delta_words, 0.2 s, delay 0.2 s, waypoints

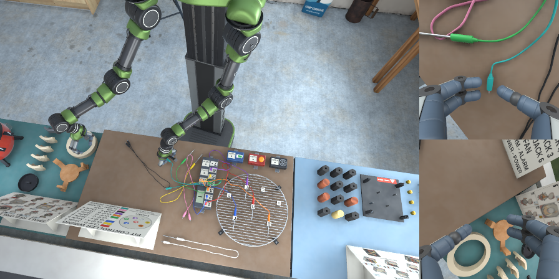R -697 1373 562, 2 90 -43, -50 -37 -79, 55, tips 0 -36 134, 12 36 135, -12 36 135. L -252 1507 547, 4 100 5, -62 7 -78, 23, tips 0 21 129, 12 -19 130, -12 -19 130. Base. Camera 2389, 0 91 41, 100 0 0

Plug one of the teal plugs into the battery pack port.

R right 0 tipaway 0 open 1t500500500i500500500m500500500 L down 30 tipaway 0 open 1t500501500i500500500m500500500 B500500500
